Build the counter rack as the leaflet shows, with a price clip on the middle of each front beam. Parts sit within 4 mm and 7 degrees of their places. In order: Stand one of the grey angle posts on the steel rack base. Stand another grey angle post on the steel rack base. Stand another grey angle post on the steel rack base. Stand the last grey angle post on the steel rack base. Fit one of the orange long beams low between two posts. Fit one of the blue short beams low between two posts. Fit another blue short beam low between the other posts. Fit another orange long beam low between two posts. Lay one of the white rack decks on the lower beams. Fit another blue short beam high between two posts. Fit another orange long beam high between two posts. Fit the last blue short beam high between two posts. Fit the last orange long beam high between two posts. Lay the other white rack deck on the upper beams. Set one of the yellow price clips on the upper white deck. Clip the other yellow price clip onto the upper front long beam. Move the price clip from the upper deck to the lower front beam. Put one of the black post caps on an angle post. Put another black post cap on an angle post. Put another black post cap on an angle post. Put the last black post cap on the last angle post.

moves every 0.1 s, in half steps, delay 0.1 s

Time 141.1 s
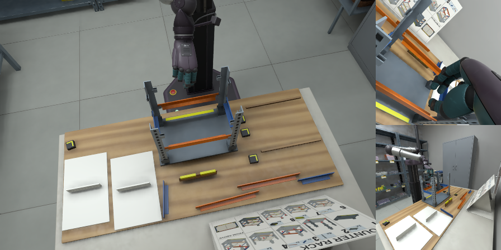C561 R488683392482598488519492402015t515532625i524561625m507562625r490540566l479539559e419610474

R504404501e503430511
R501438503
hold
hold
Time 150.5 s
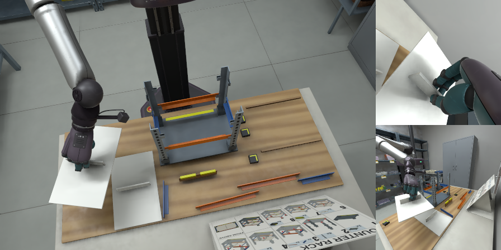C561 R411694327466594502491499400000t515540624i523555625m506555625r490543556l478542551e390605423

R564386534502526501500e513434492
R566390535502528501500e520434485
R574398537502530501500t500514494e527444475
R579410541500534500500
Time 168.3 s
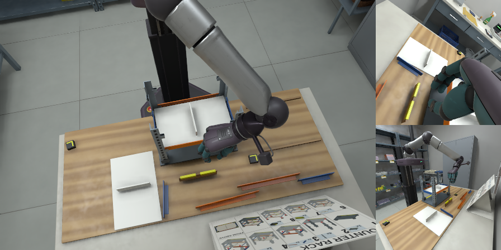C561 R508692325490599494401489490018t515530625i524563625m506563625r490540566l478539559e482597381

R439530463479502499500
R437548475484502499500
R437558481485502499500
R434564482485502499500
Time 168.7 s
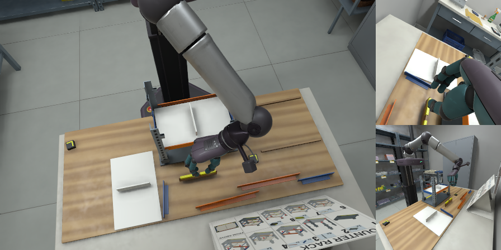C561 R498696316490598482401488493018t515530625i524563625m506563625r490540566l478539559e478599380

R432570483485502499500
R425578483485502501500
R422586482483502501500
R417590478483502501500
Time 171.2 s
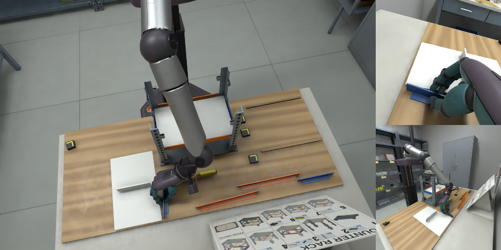C561 R466742306488590459401487500006t516536624i523557625m506557625r490540566l478539559e472636384

Rt499503500i500495500m500495500
Rt500503500i500496500m500495500
Rt500502499i500498499m500499499
Rt501507497i499497498m500499498r500500498l501500498
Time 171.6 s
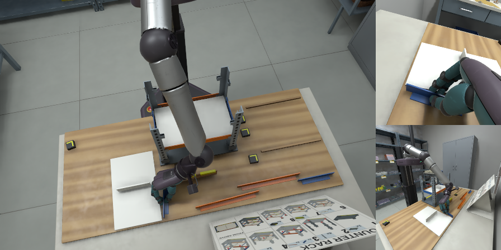C561 R466742306488590459401487500000t515538625i524553626m507553626r490540566l478539559e472636384

Rt501508497i499497498m499498498r500500497
R499494504t501509498i499496499m499497499l501501497
R499476504t501507498r500500497
R499456502i499495498r500500497l500500498
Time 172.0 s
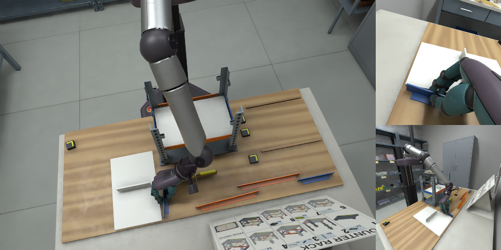C561 R466742306488590459401487500000t515539624i524553626m506554625r491540563l479540557e472636384

R498444499m500496498l500500498
R497446501r499500497l500500498
R497462501
Rr500501497l500501498
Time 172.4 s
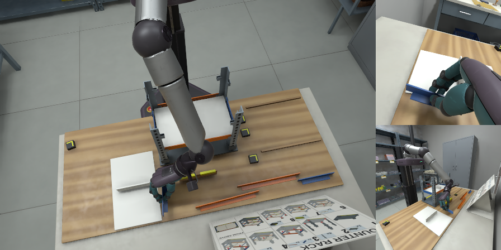C561 R466733306488590459401487499000t515539624i524552625m506553625r490540559l479540554e469626381

R499494502
hold
Rr500501498l500501498
R497492503
R491462503
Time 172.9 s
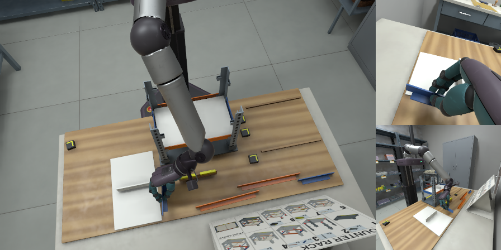C561 R466732306488590459401487500000t515539624i524552625m506553625r490542557l478542551e469625381

R481424506r499501499
R473390506
R470374509
R467368510501498498500
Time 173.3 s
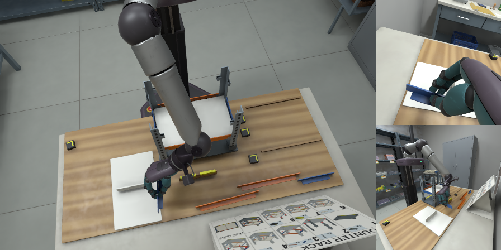C561 R463719307488590459401487500000t515539624i524552625m506553625r490542556l478542551e464614379

R467366510
R465366511
R463368511e453392528
R450374517e446398537
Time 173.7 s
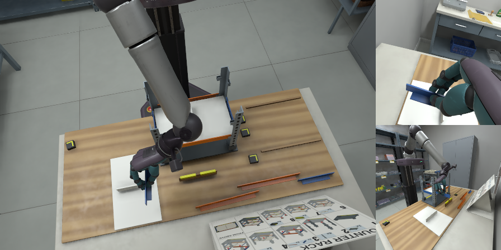C561 R457696308489590459401488498000t515539624i524552625m506553625r490542555l478542551e456592381

R434388522500498500500
R410418535501496498500
R394450547503494499500
R389478566503494499500
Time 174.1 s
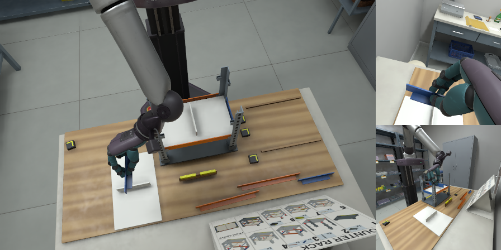C561 R445678312491591459401488497000t515539624i524552625m506553625r490542555l478542551e446575388

R402492585501494496500
R439498606501494496500
R480498622501494496500
R526498625503494499500e491456533
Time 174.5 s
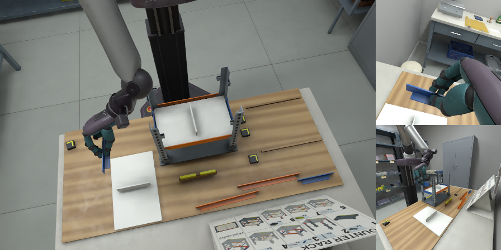C561 R430677328494591459401490493000t515539624i524552625m506553625r490542555l478542551e435564397

R557498620503494499500
R576498612501494498500
R585500604501494498500
R585504594
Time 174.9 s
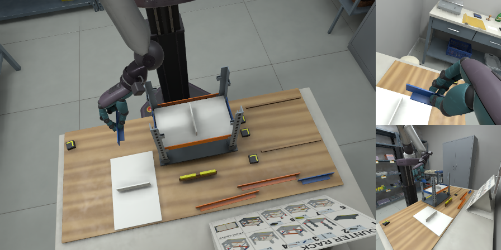C561 R439676348496591460401491489000t515539624i524552625m506553625r490542555l478542551e435557402

R581510580503496499500
R570522555
R558530534e527536465
R537526517
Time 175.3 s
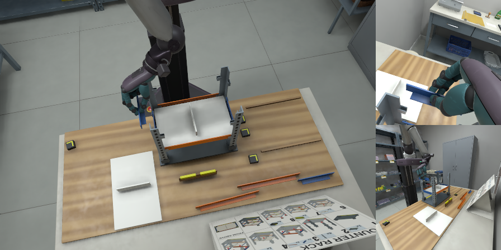C561 R453679361498592460401492487000t515539624i524552625m506553625r490543555l478542551e442557399

hold
hold
hold
R501500504500496500500
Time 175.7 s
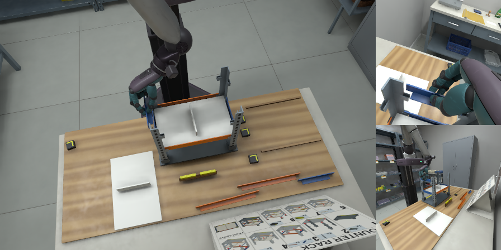C561 R456682362498592461401492487000t515539624i524552625m506553625r490542555l478542551e444561396

R503500505498490499500
R504500506498490499500
R504498506500492500500
R504498501500496500500
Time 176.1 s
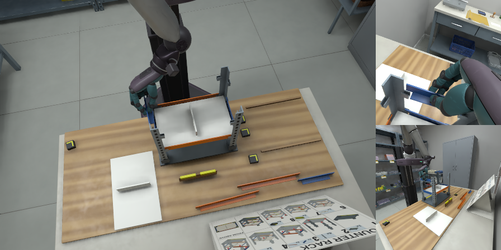C561 R457682362500592460402492483000t515539624i524552625m506553625r490542555l478542551e444561396

R503498497
R504498495500502500500
R503500497500506500500
R504500501500508500500
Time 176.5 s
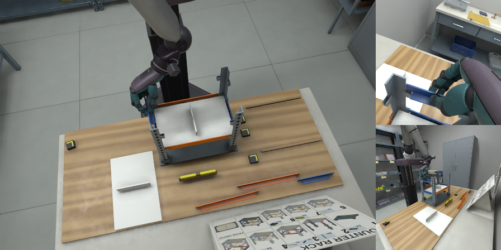C561 R458682361500592460402492483000t515539624i524552625m506553625r490542555l478542551e444561396

R505502504500510500500
R503502503
R501506504
R499510504
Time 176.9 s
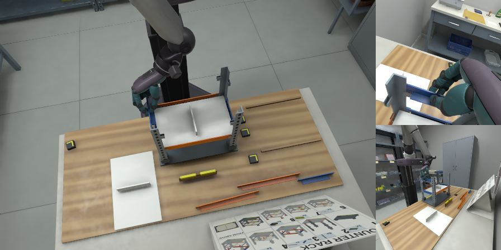C561 R459682362498592460401492487000t515539624i524552625m506553625r490542555l478542551e445562395

R499514504
hold
R499506502
hold
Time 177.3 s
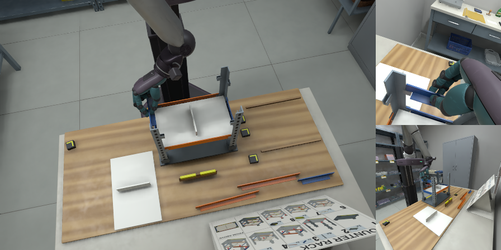C561 R458684362498592460401492487000t515539624i524552625m506553625r490542555l478542551e445564394

hold
hold
R499502502
R499508502
R499512502t502508497r500501500
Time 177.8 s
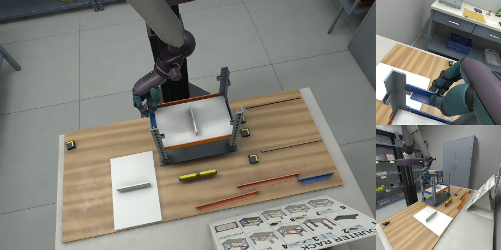C561 R458685362498592460401492487000t515539624i524552625m506553625r490542555l478542551e446564393

R499512502
R499508502
hold
hold
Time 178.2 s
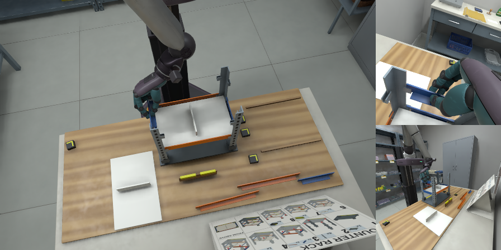C561 R459687362498592460401492487000t515539624i524552625m506553625r490543556l478542551e446566392

hold
Rt501506498i499497499m500497498
Rt500502500i500499500m500499500
Rt500499500i500501500m500501500
Rt500497500i500503500m500503500
Rt500495500i500505500m500505500
Rt500494500i500507500m500507500r500498504l500498504
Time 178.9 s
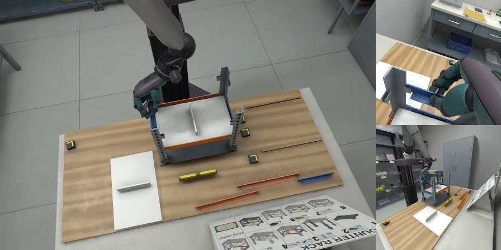C561 R458687362498592460401492487002t515537624i524554625m506555625r490543556l478542551e446566392

Rt500497500r500499504l500499503
Rm500503500r500498507l501498506
R499494502r500499504l501500503
R499470502r500500504l500500503
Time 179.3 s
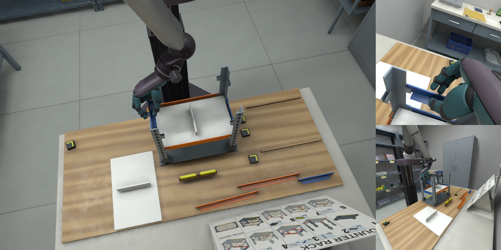C561 R458687362498592460401492487014t515533624i524561625m506561625r490541561l478540556e446566392

R499442502r500500502l500500502
R499416502r500500502e489428551
R499406504r500500502
R499410504r500500502l501500501
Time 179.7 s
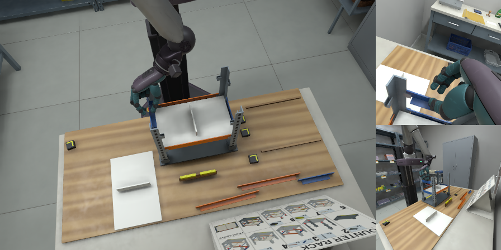C561 R459679362498592460401492487014t515533624i524561625m506561625r490541564l478540558e445559397

R499422502r500499501
R499450502
Rl500499501
hold
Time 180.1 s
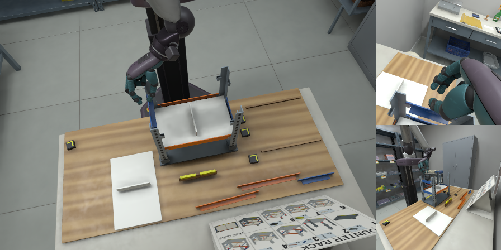C561 R459665362498592460401492487014t515533624i524561625m506561625r490540566l479540559e445546408

hold
R499498502
hold
B500492500
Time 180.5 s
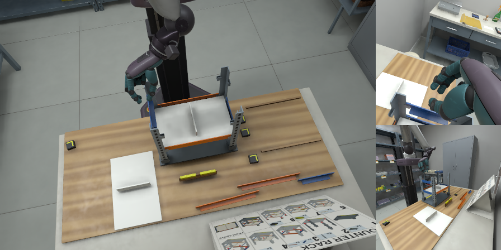C561 R459664362498592460401492487014t515533624i524561625m506561625r490540566l479539560e445546408

B500478500
B499462501
B499450501
B499443500
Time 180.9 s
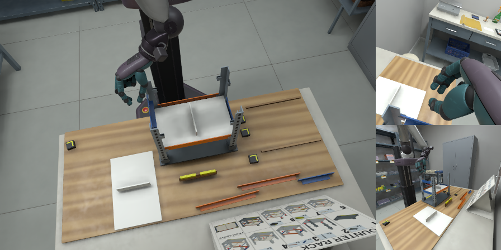C561 R449664360498592460401492487014t515533624i524561625m506561625r490540566l479539560e436546406

B499442500
B499447501
B500456501
B500470500
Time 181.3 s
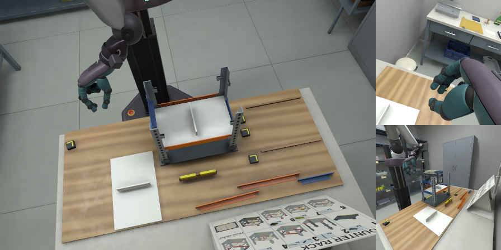C561 R422664355498592460401492486014t515533624i524561625m506561625r490540566l479539560e409546401

B500486500
hold
hold
hold
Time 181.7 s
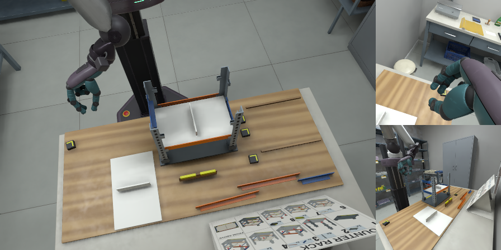C561 R420664354498592460401492486014t515533624i524561625m506561625r490540566l479539560e406546400

hold
hold
hold
hold
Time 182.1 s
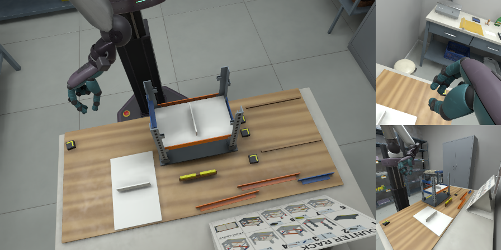C561 R420664354498592460401492487014t515533624i524561625m506561625r490540566l479539560e406546400

hold
R514514471502488501500
R529532440506478502500
R541548408508466503500
R548554396509462503500
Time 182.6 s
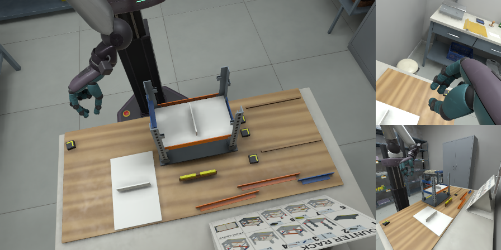C561 R422667350500592461402492481014t515533624i524561625m506561625r490540566l479539560e406549397

R553556393508460503500
R556556394508458503500e511568449
R562558398508456503500
R565560401509456505500
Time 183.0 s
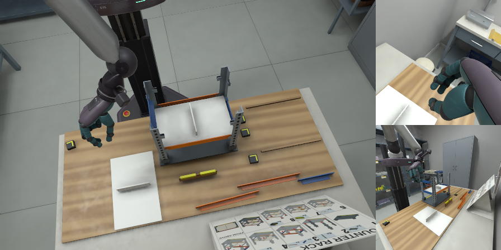C561 R431677331506594468409492458014t515533624i524561625m506561625r490540566l479539560e408559388

R570562405509454505500
R576562412508454507500
R581562422506454506500
R585562429506454506500
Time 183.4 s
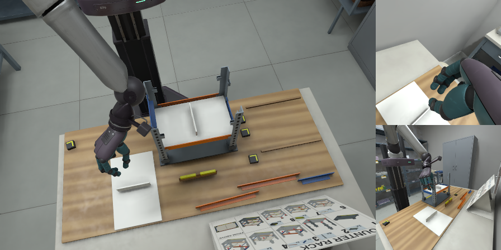C561 R445689313511597477426492433014t515533624i524561625m506561625r490540566l479539560e415575378

R592564440506452506500
R597564450506452508500
R601564462506452508500e554576478
R606562474503454509500e556576483
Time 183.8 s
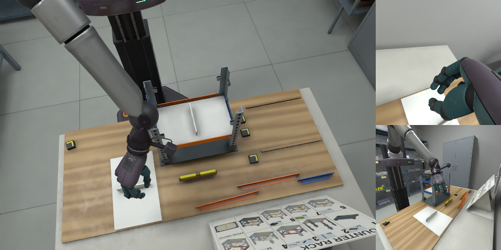C561 R459699303512598484446493416014t515533624i524561625m506561625r490540566l479539560e422584374

R611562484503454509500
R616564494503454509500
R620562502503454509500
R621562509501454509500
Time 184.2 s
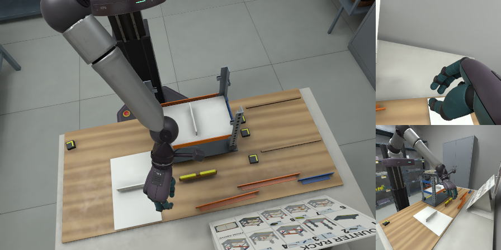C561 R478711299510599490471493404014t515533624i524561625m506561625r490540566l479539560e432597372

R623560518501456509500
R623558524499458508500
R621556530499458508500
R618556533499460508500
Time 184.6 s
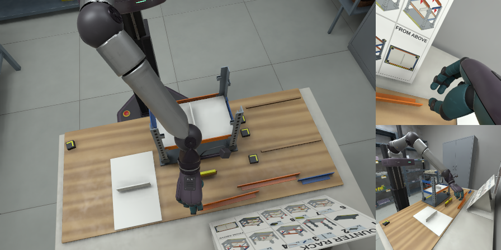C561 R499722301506600494498494400014t515533624i524561625m506561625r490540566l479539560e446610373

R606550531499462508500
R589542525500468506500
R556524517499480504500
hold
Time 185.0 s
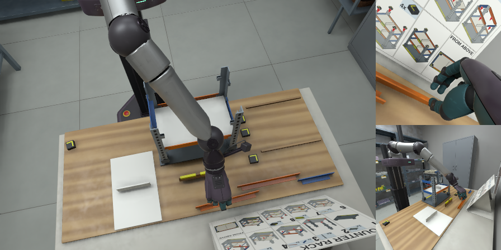C561 R518731306501600495521495402014t515533624i524561625m506561625r490540566l479539560e458622378

hold
R497498501
hold
R499502504
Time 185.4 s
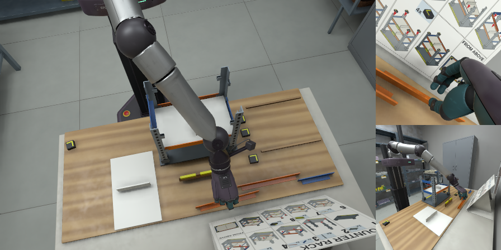C561 R521732307501600495525495403014t515533624i524561625m506561625r490540566l479539560e460624379

R499520504
R499538504
R499552504501500498500
R499548502
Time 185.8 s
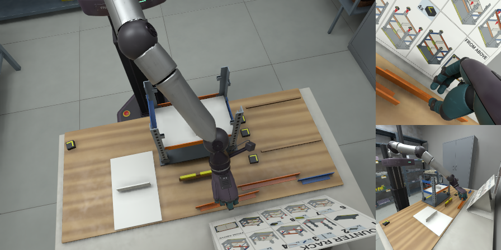C561 R522737307501600495525495403014t515533624i524561625m506561625r490540566l479539560e461631381

R497532503
hold
hold
hold
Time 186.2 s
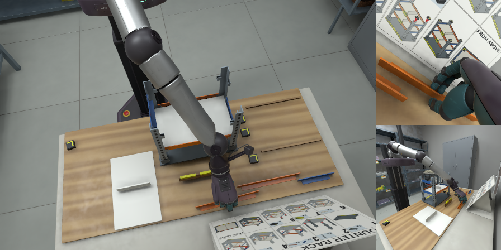C561 R522742307502600495525495403014t515533624i524561625m506561625r490540566l479539560e462636384

hold
hold
hold
R495496503
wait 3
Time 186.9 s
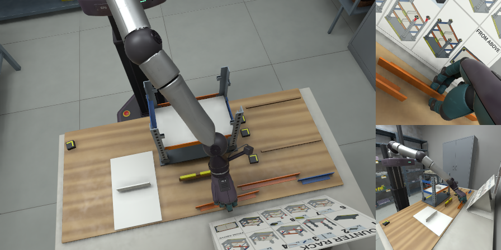C561 R522742307502600495525495403014t515533624i524561625m506561625r490540566l479539560e462636383

Rt500504500i500495500m500496500
hold
Ri500495500m500496500
Rt500503500i500495500m500495500
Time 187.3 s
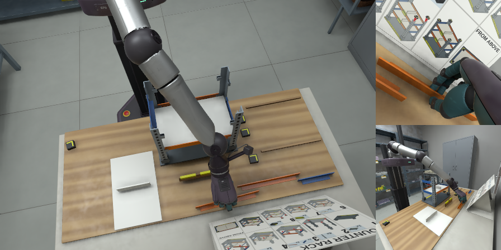C561 R522742307502600495525495403007t515536624i524557625m506558625r490540566l479539560e462635383

Rt500503500i500495500
Ri499495499m500495500
R499494502t499500500i499498499m500498500
R499476502t500504499i499497499m500499499l500500499
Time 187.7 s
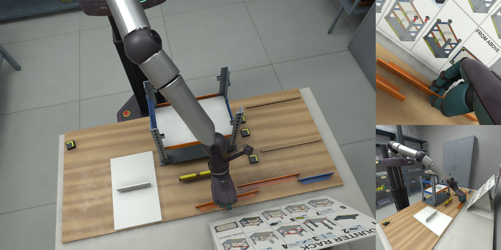C561 R522742307502600495525495403001t515537624i524553625m506553625r490540566l479539560e462635383

R499456502t501509497i499496499m500498498r500500497l501500497
R496442501
R494446504m500496498r500500497l501501497
R494462504r500500497l501501497
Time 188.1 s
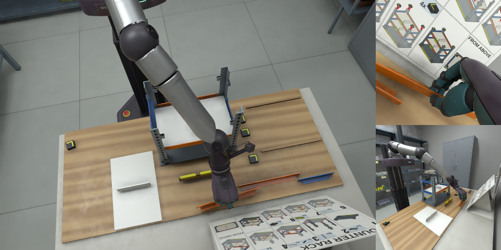C561 R522736307502600495525494403000t515539624i524552626m507554625r490540563l479539557e461629381

R497480503i499495499
Ri499495498r500500497l500500498
Rr500500497l500500498
hold
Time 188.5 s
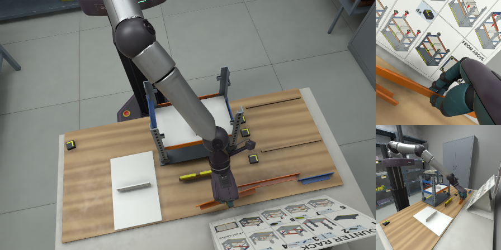C561 R522732307502600495525495403000t515538624i524551626m507553625r490540560l479540554e459624379

R498490506i499497499r500501498l500501498
R503460516
R508424528
R510392539i499496498m499497499r500501499l500501499
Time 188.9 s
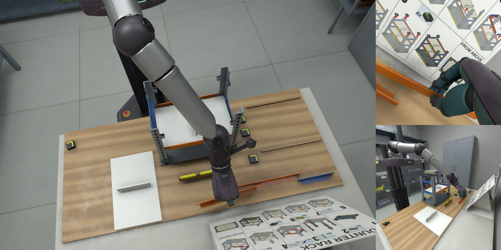C561 R522729308502600495525495403000t515539624i524552626m507553625r490541558l479541552e459622379

R510376546
R511370550e480382496
R513368551r499501499e478386503
R514368551e480392510
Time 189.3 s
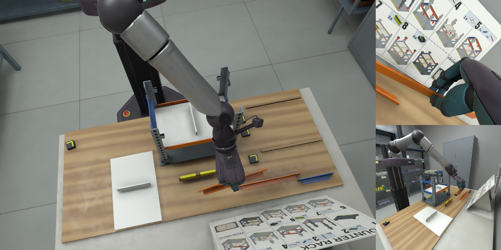C561 R525706317502600494525494403000t515539624i524552625m506554625r490541557l478541551e456596377

R513366549e482394517
R514366551e482400521
R513366551
R514366551500502500500
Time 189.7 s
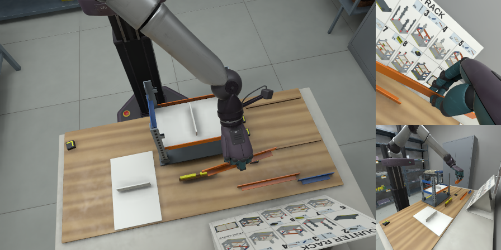C561 R527685324502600494525494403000t515539624i524552625m506554625r490542556l478542551e453582379

R513368549
R515368549
R513368549
R513366549
